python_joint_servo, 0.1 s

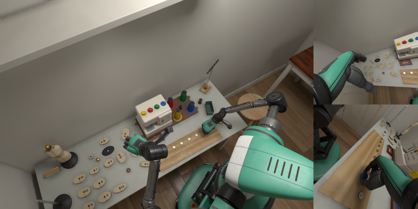R joints 19 86 -59 114 108 -29 -69, 302 -283 36, 0 -1 -100, 34 94 -1, 10, tips 15 28 124, 15 63 125, 6 44 70, -10 40 62, -21 40 56. L joints 110 43 -50 94 75 -115 43, 463 205 617, 0 0 -100, -100 0 0, 96, tips 15 12 123, 21 -106 124, 4 -106 125, -13 -107 122, -28 -104 102. Torso joints 298. Base. Camera 218 357 1507, 32 -36 -88, -79 -61 -4
right.servo_j([0.336, 1.499, -1.023, 1.993, 1.889, -0.510, -1.208])
right.gripper.move(0.010)
right.move_thumb(0.015, 0.028, 0.124)
right.move_index(0.015, 0.063, 0.125)
right.move_middle(0.006, 0.044, 0.070)
right.move_ring(-0.010, 0.040, 0.062)
right.move_little(-0.021, 0.040, 0.056)
left.servo_j([1.925, 0.743, -0.877, 1.638, 1.309, -2.014, 0.742])
left.gripper.move(0.096)
left.move_thumb(0.015, 0.012, 0.123)
left.move_index(0.021, -0.106, 0.124)
left.move_middle(0.004, -0.106, 0.125)
left.move_ring(-0.013, -0.107, 0.122)
left.move_little(-0.028, -0.104, 0.102)
torso.move(0.298)
base.move(0.000, 0.000, 0.000)

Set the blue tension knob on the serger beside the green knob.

right.servo_j([0.389, 1.536, -0.975, 2.056, 1.823, -0.542, -1.012])
right.gripper.move(0.000)
right.move_thumb(0.016, 0.042, 0.120)
right.move_index(0.017, 0.051, 0.121)
right.move_middle(0.006, 0.044, 0.067)
right.move_ring(-0.010, 0.040, 0.059)
right.move_little(-0.020, 0.040, 0.054)
left.servo_j([1.924, 0.743, -0.877, 1.637, 1.309, -2.014, 0.741])
